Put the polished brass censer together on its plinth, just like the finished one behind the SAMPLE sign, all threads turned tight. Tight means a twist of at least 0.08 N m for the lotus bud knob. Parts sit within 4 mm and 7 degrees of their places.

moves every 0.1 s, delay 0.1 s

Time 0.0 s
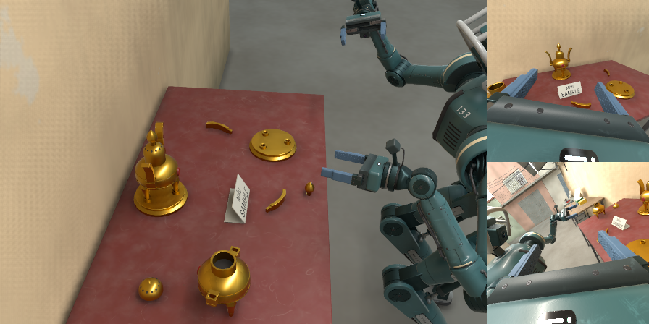C539 R586668604481507402406527520110e637727656 L545689479409508541542526587110e634736418

hold
B503498503
B510494512
B520487525
B530481538
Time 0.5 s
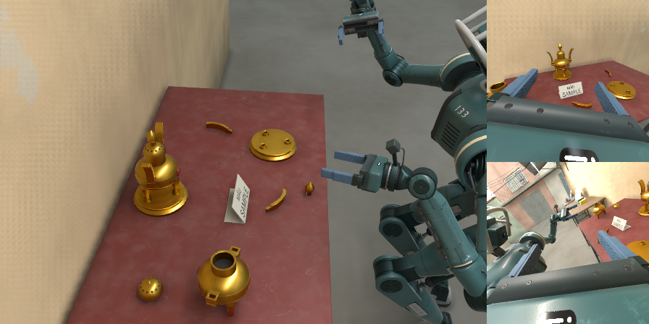C539 R582668604483507402406527518110e635727656 L544689478408508539540526588110e635736419

B539476550
B546473558
B552470565
B555468568
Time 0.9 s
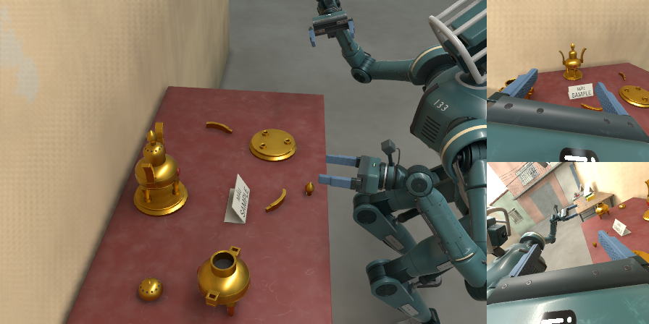C539 R558668603498507400404527504110e606727662 L540689473404508525527526593110e638736426

B557467571
B556468570
B554469566
B548472560
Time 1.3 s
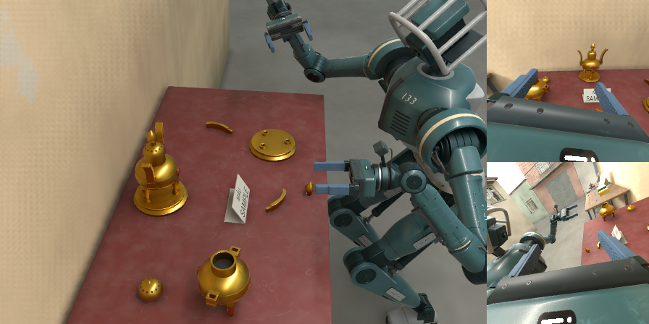C539 R526668595518507402405528484110e561727663 L534689464400508505507526596110e640736439

B542475553
B533480543
B524485531
B514491518
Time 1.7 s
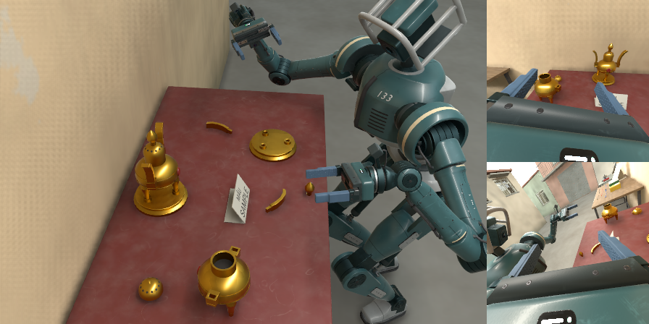C539 R505669586532507406408528471110e527727657 L531689457401508491494526596110e639736448

hold
hold
hold
hold
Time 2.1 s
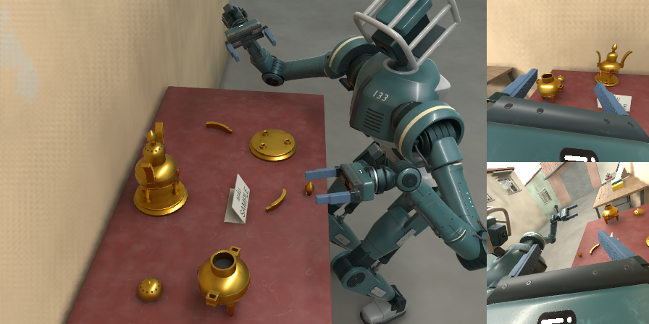C539 R503668584534507406409527469110e520727655 L531689456401508489492526596110e639736450

hold
hold
L494502496502498497480
L487505491504496494500
L478508486506494491500
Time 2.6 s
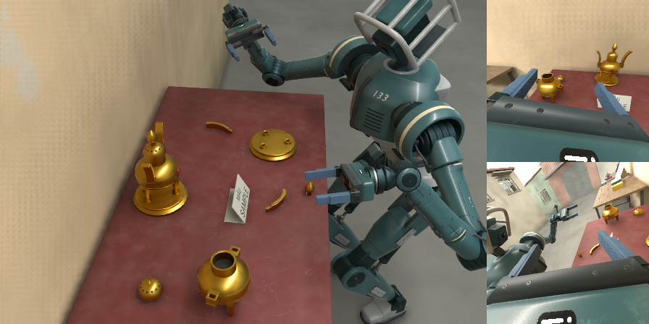C539 R503668584534507406409527469110e521727655 L531690456401509488491525596109e639735449

L473511483508492489500
L472512483509491488500
L476511482508491488500e478467485
L477511481508491488500e466488492
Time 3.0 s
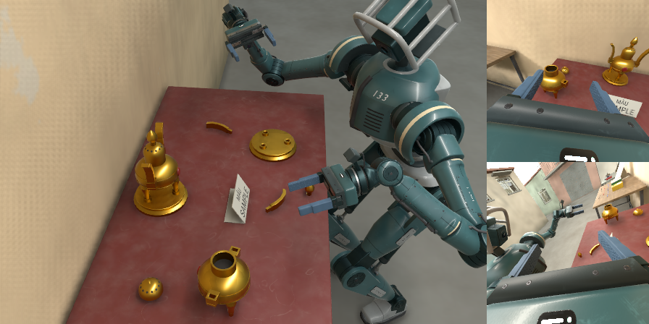C539 R502668584534507406409527469110e520727655 L520694450405525480484517597090e633720441

L474512481509491488500e451506499
L472513481510491487500
L471514482510491486500
L471514482509491486500
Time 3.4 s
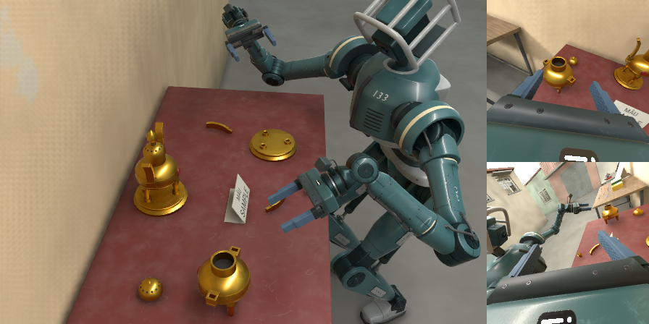C539 R502668584534507406409527469110e520727655 L510699442415545473474509596090e615718439

L471514482509491486500
L472514482509491486500
L473514483509490486500
L476513485508491488500
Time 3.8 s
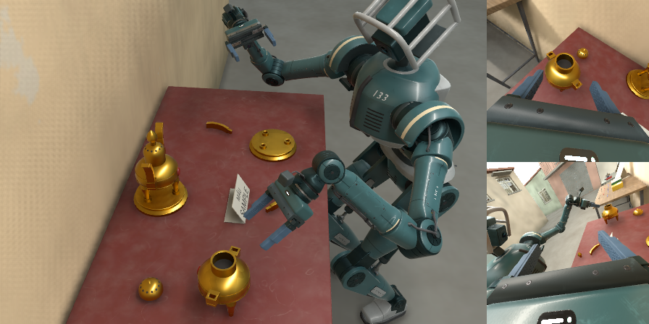C539 R502668584534507406409527469110e521727656 L498705434430565470463503593090e594716443

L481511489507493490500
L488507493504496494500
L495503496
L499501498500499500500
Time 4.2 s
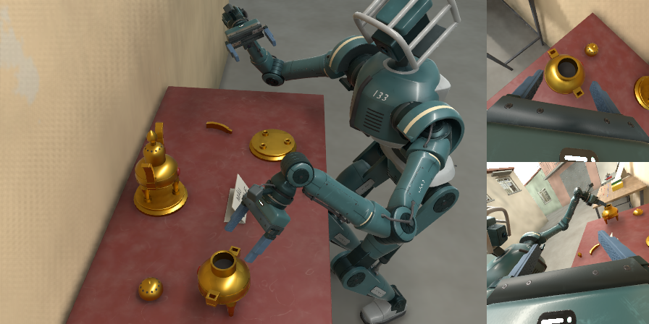C539 R502668584534507406409527469110e521727656 L489709429444577470454500589090e581711448

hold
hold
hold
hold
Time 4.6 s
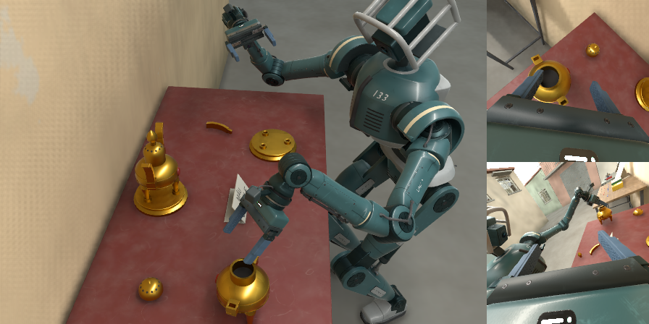C539 R502668585534507406409527469110e521727656 L489709429444577470453501588090e581711448

L501500500
L505499497
L512499493
L521498488501500499500
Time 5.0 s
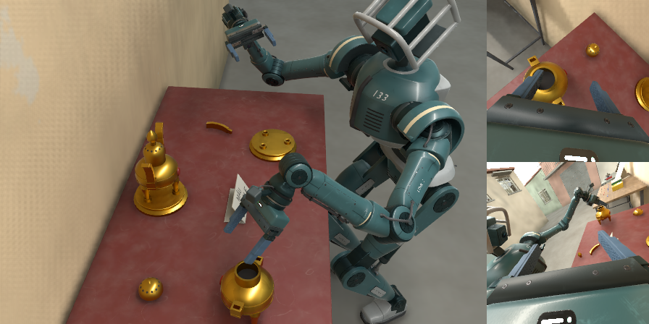C539 R502668585534507406409527469110e521727656 L490709429444577470453501588090e581711448

L528498485
L525499487501501499500
L518501491
L509501496
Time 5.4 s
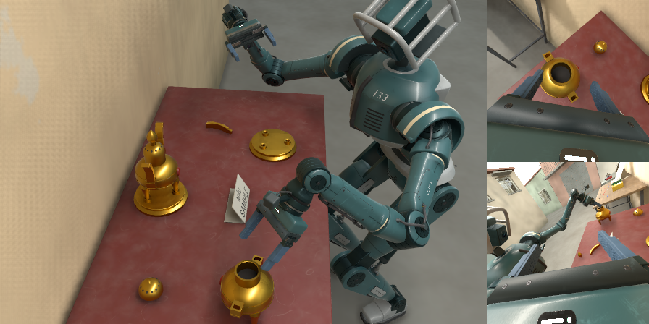C539 R502668584534507406409527469110e521727655 L500708423444578471454500589090e589711444

L503500499500500499500
hold
hold
L497504498
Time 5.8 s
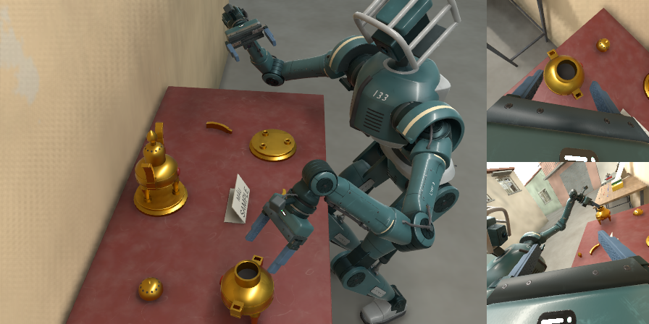C539 R502668585534507406409527469110e521727655 L502708422445579471454500589090e591711443

L495509496
L491515494
L489517492
L487519492
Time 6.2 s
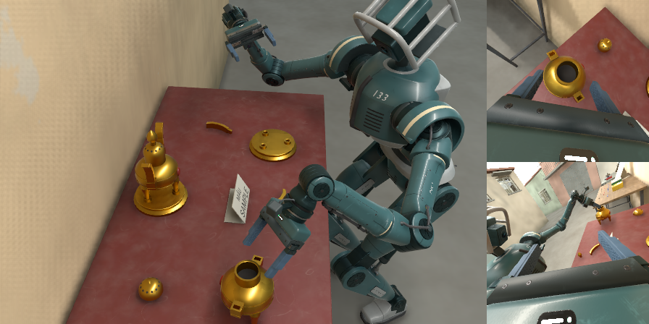C539 R502668584534507406409527469110e521727655 L500712421445579471454500589090e591712444

L487518493
L490515495
L493510496
L496506498
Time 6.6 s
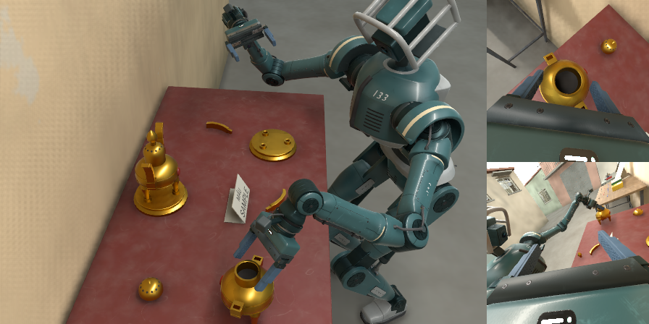C539 R502668584534507406409527469110e521727656 L495719418445579471454500589090e588714445

hold
hold
L500499500500500500460
L500499500500500500460
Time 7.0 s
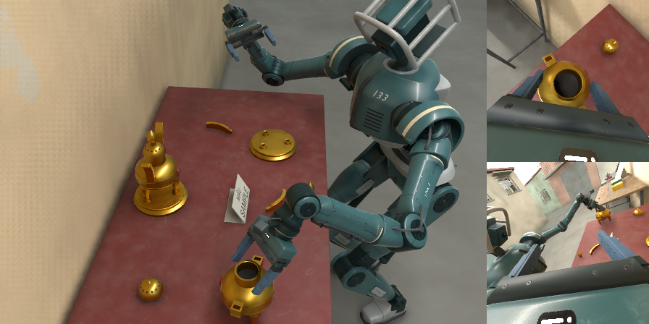C539 R502668585534507406409527469110e521727656 L494721417445579471454500589090e588715445

L500500500500500500460
L500500500500500500460
L500500500500500500460
L500500500500500500460
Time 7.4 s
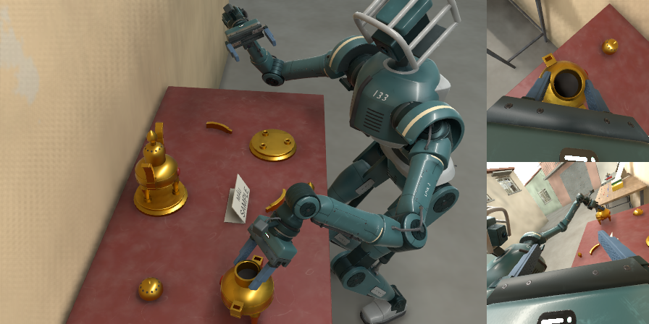C539 R502668584534507406409527469110e521727656 L494720417445579471454500589059e588715445

L500500500500500500490
L500500500500500500490
L500500500500500500490
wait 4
R496493499502502500500 L500491500
R491484499504505499500 L499481501
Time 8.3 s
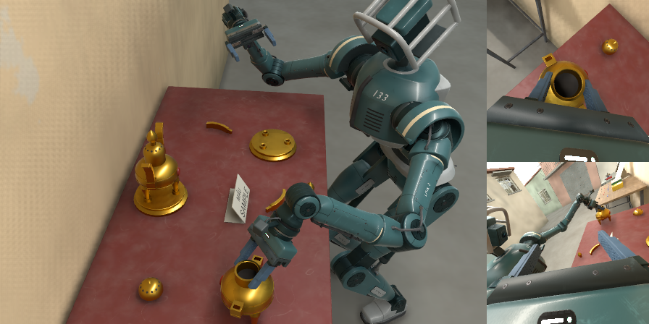C539 R502668584534507406409528469110e521727655 L494720417445579471454500589058e588715445

R485471498506509498500 L495466506500503501500
R480461499509513498500 L490456516499508502500
R476456498510515498500 L482458529500513501500
R475456499511515498500 L476468537500517501500
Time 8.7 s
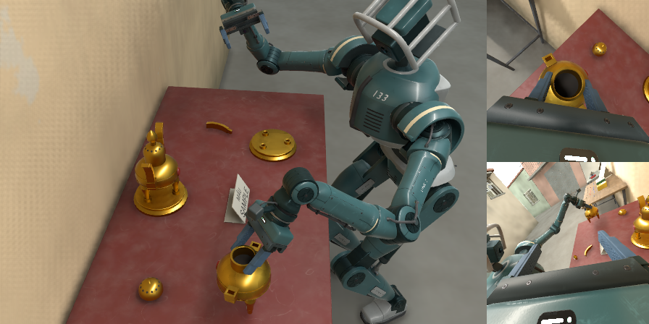C539 R495655583521517404406532486110e516714656 L491709421444579476461500592058e583709446

R476462501511516497500 L472473542500520501500e474486516
R479469504511516497500 L473475542499520501500
R482479507511516498500 L473474542500520501500
R484486510511516498500 L473474543500520501500
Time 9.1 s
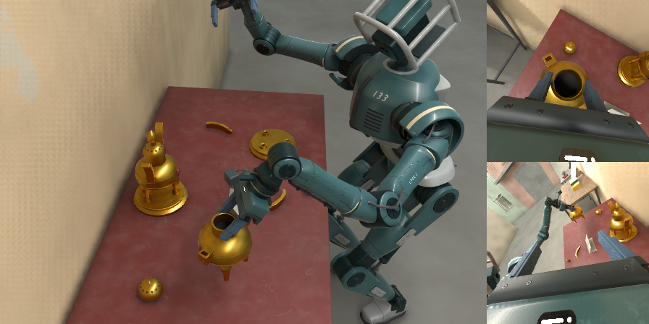C539 R485641583501532405407536511110e512693653 L479699438440580492487500599058e572702453

R486494513511516498500 L475475542500520501500
R488499515511516497500 L478477543499520501500
R489501517511516497500 L483480543500520501500
R489502517511516498500 L489483544500520501500
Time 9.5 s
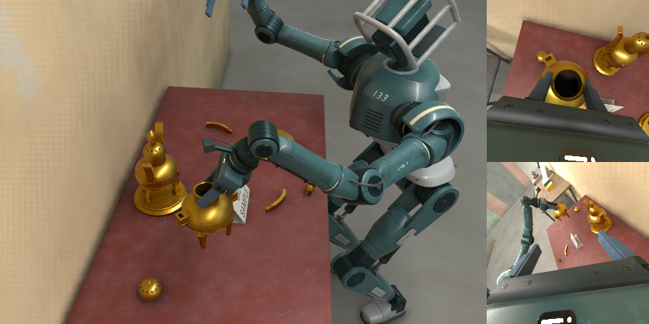C539 R479639588482547414415536537110e514682654 L469691455440579510517500599058e563693462

R489502517512516498500 L496487545500519501500
R490502516512516498500 L502490546500519501500
R491502517511515498500e508481505 L508493546500520501500
R491503518511515498500e511481508 L511495546500520501500e493510509
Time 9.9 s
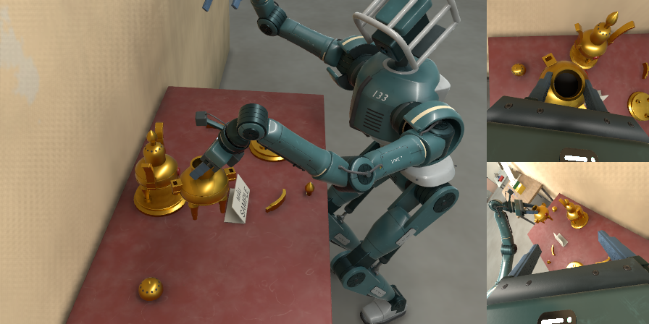C539 R474640595465561429427530561110e516675655 L467688474445579527544500590058e558689468

R493509520511516498500e513484513 L512496547500520500500e492510510
R495517520511516498500e513492517 L512497548501520500500
R498530521511515498500e511503520 L512497547501520500500
R501540522510514497500 L513497547500520501500
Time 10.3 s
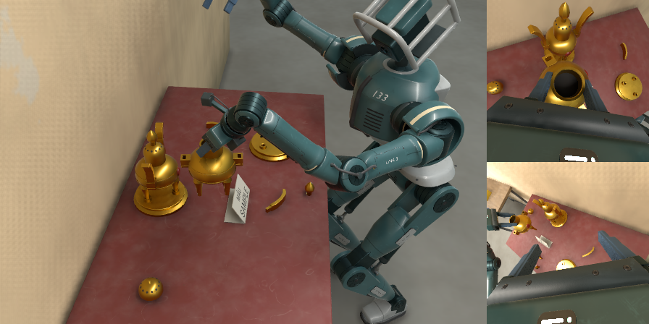C539 R471646603454572449444521580110e521670660 L472688494455579542568499573058e555692472

R504549522509512497500 L513496547500520501500
R507552521508511498500 L513496547500520500500e494497513
R508553521508511498500e508515516 L512496546500520500500e494495512
R508552520508511498500e516520524 L513496545500520501500e494495515
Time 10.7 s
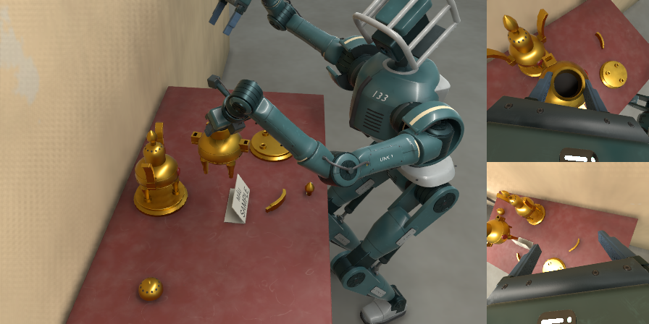C539 R473666611449579467460511591110e526678670 L477688513469579553586499551058e551693478

R508552520508510498500 L513496545501520501500e494492514
R508548519507509499500 L513497545501520500500e493489517
R507537514505507499500 L513496544500520500500e494488520
R505524509503504499500 L513497543500519500500e493487522
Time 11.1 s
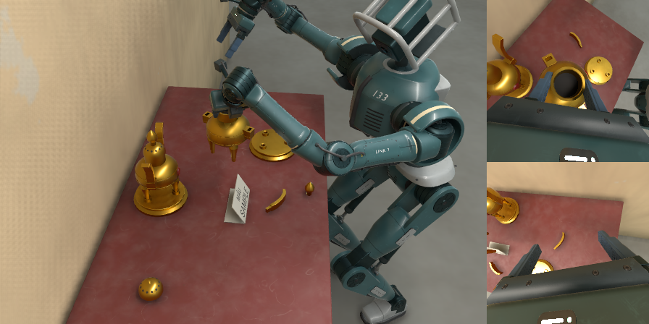C539 R476687619447583484473502596110e533686680 L482688532486578560597499523058e548690484

R502510505502502499500 L513496543500519501500
R501503502 L514498542500519501500
L517500538501520500500e495491524
L519502534501520500500e496492520
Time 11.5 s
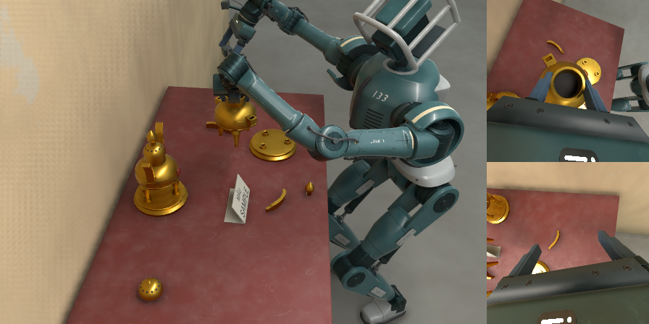C539 R476691621447584487476500597110e535688682 L487688550503579562600499495058e546686494

L521504528500520500500e498493515
L524507525500520500500e499496510
L526510521500519500500e499497504
L527511518500519500500e500499502
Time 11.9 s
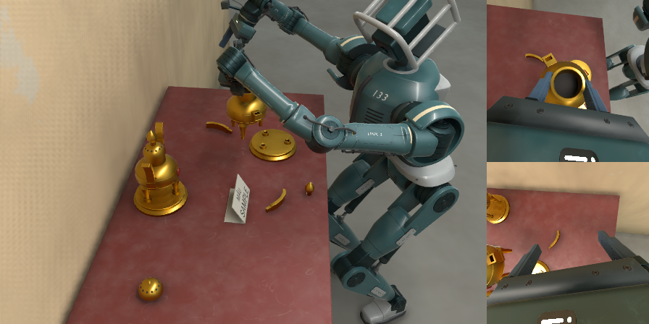C539 R476692621447584487476500597110e535688682 L497692563522578558594499466058e544684501

L528510517500520500500e501498503
L528511517500520500500e501497504
L528511517500520500500e501496505
L527511516500520500500e501496507
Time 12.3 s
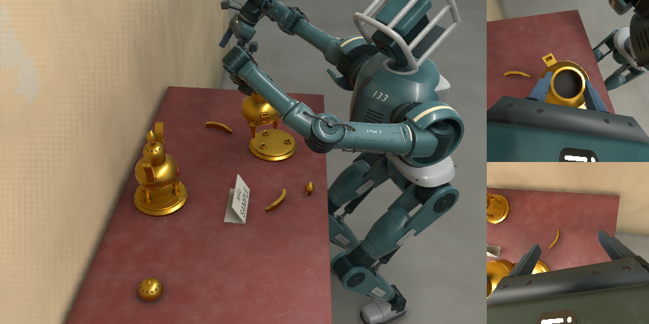C539 R476691621447584487476500597110e535688682 L508698570537578550581499441058e544684502

L525514515500518500500e499498508
L521517513500515500500e500500505
L512518507500509499500e500503502
L505516502500504499500e500506499
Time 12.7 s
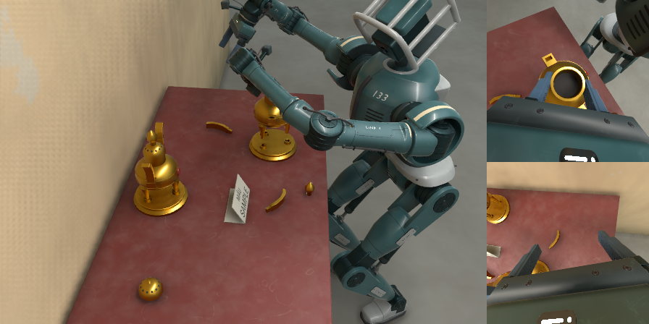C539 R476691621447584487476500597110e535688682 L518705576548578539564499423058e544684505

L500508499e500505498
L500501499e501502498
Le501499499
L500497499
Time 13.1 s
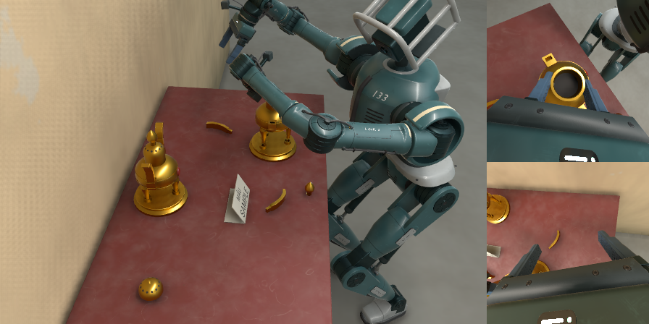C539 R476691621447584487476500597110e535688682 L519709577549578538563499422058e544686505

hold
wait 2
R501499500
R502499500 L501496499
hold
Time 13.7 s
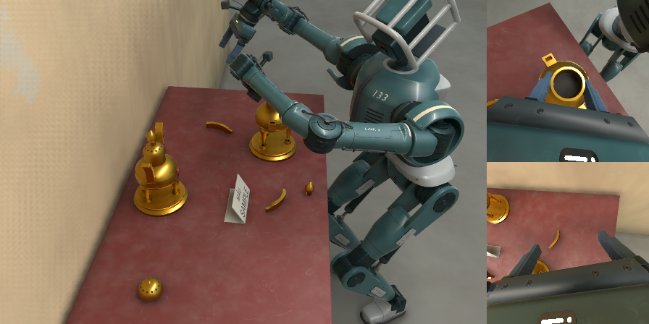C539 R476691621447584487476500597110e535688682 L519709576549578538563498422058e544686505

hold
L500497500
hold
L500498500501500500500
L499500500
L499502500
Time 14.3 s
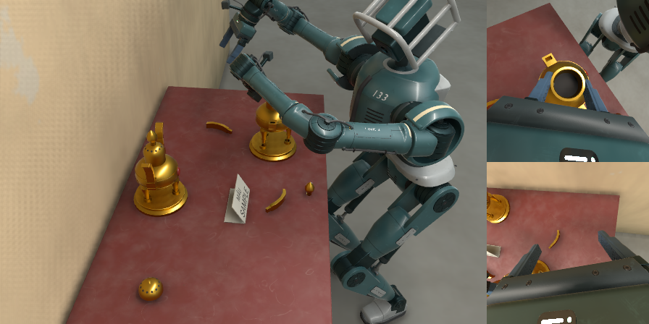C539 R477691621447584487476500597110e535688682 L519709576549578539563499422058e544686504

L499502500500500500500
L500502500
L500502499
L500503499
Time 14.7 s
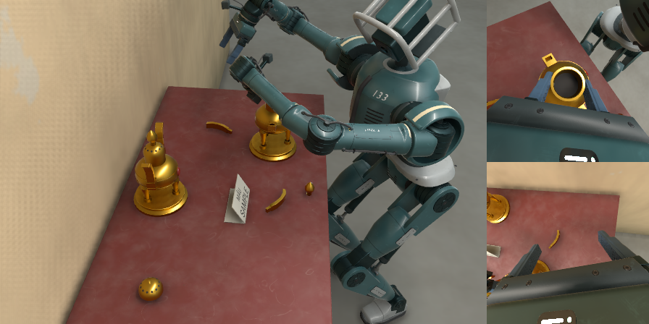C539 R477691621447584487476500597110e535688682 L518711577549578539563499422058e544687504

L500502499
L500502500
L500501500
L500501500
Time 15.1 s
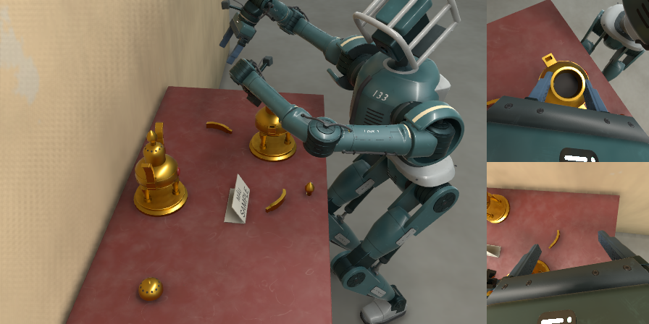C539 R477691621447584487476500597110e535688682 L519713576549578539563499422058e543688504

L500500500
L500500500
L500500500
hold
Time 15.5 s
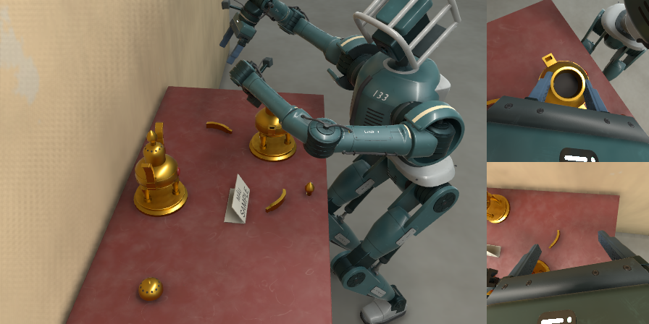C539 R477691621447584487476500597110e535688682 L519714576549578539563499422058e543689503

hold
L499497500
hold
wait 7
L500500500500500500522
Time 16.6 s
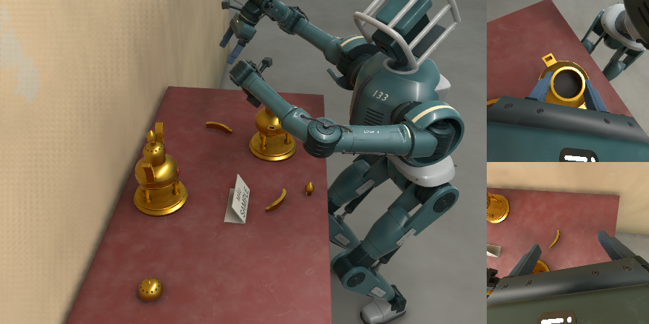C539 R477691621447584487476500597110e535688682 L518714576549578539563499422058e543689504

hold
hold
hold
hold
